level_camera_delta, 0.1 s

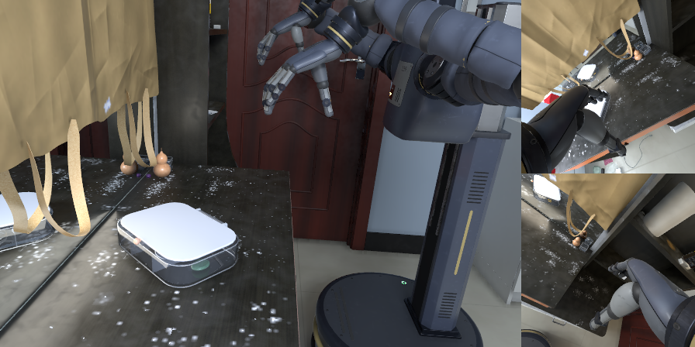R 66 83 1145, 0 100 0, -100 0 5, 96, tips 15 -12 123, 21 106 124, 4 106 125, -13 107 122, -28 104 102. L 84 144 788, 0 100 0, 100 0 -5, 96, tips 15 12 123, 21 -106 124, 4 -106 125, -13 -107 122, -28 -104 102. Camera 621, 2 34 94, 100 -6 0

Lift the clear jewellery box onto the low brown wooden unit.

R500500500 L492501489501500499500
